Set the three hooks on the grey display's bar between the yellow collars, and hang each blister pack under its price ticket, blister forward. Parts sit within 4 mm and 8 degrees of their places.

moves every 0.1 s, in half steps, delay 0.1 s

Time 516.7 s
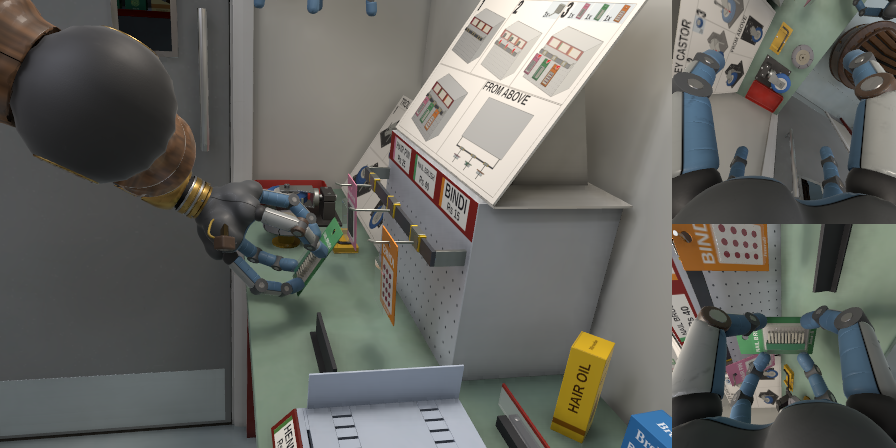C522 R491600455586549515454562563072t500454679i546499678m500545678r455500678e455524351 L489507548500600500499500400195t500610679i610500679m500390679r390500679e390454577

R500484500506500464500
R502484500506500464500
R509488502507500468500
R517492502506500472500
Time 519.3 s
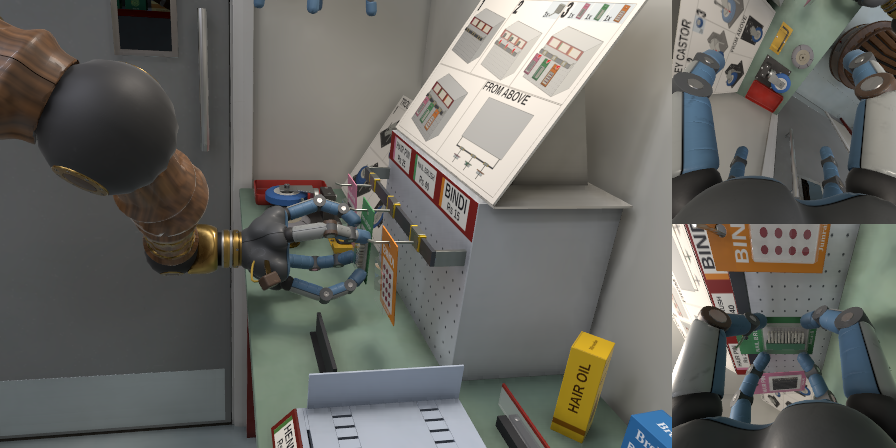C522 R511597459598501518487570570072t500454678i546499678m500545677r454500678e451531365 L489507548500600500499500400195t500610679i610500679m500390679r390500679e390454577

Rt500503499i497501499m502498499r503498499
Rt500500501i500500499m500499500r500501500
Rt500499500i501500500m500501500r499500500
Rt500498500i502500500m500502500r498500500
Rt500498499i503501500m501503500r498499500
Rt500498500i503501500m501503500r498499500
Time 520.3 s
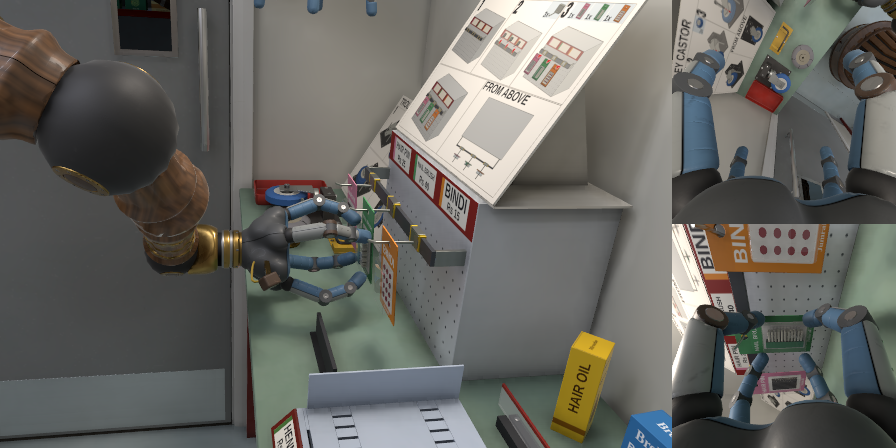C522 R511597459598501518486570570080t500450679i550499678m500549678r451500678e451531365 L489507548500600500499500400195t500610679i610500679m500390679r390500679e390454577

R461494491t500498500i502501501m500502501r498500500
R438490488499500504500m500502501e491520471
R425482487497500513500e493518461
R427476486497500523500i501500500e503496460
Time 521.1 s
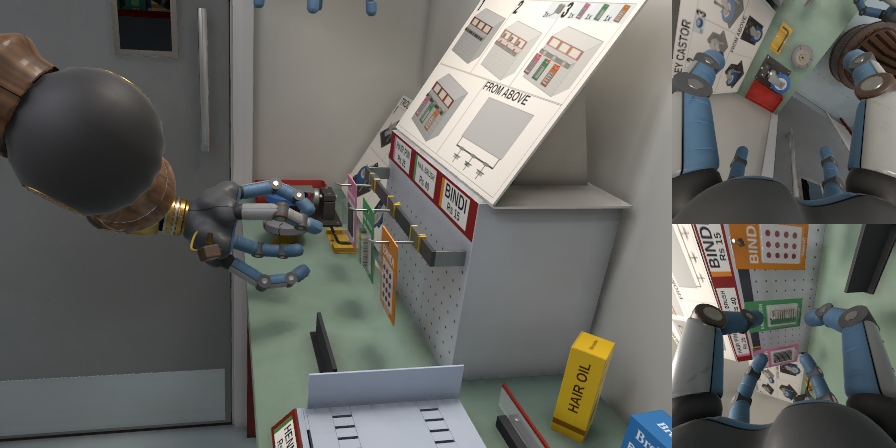C522 R489592455595524518471568567084t500448679i552500679m500552679r449500678e452531353 L489507548500600500499500400195t500610679i610500679m500390679r390500679e390454577

R485492497500500508500
hold
hold
hold
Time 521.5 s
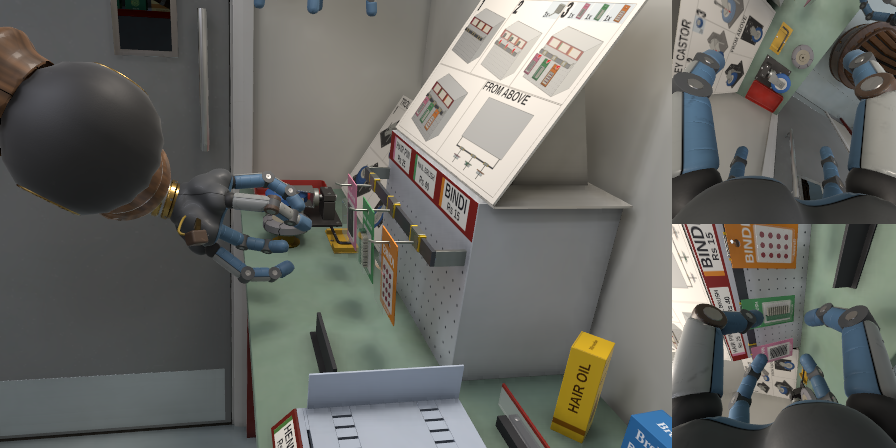C522 R485591454593532518465566566085t500448679i552500679m500552679r448500678e452530351 L489507548500600500499500400195t500610679i610500679m500390679r390500679e390454577

hold
hold
hold
hold
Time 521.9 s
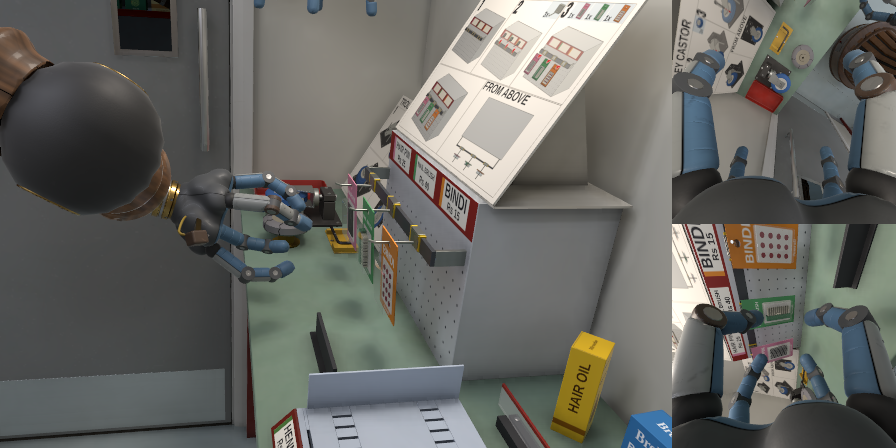C522 R485591454593532518465566566085t500448679i552500679m500552679r448500678e452530351 L489507548500600500499500400195t500610679i610500679m500390679r390500679e390454577

hold
hold
hold
hold
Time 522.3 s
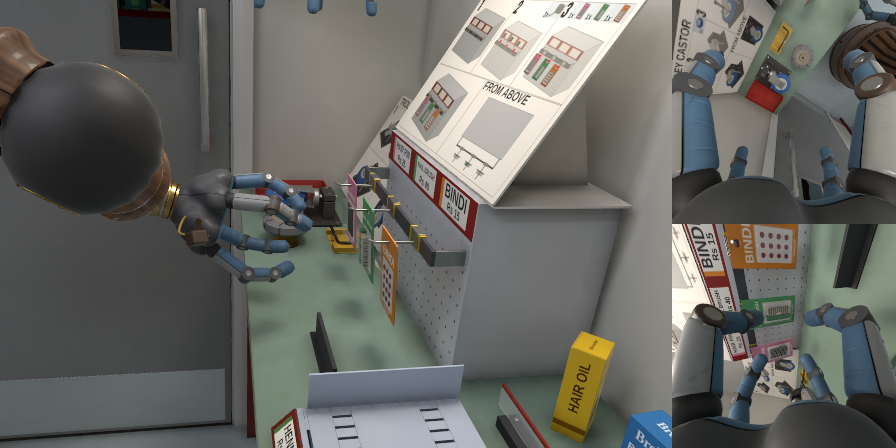C522 R485591454593532518465566566085t500448679i552500679m500552679r448500678e452530351 L489507548500600500499500400195t500610679i610500679m500390679r390500679e390454577

done
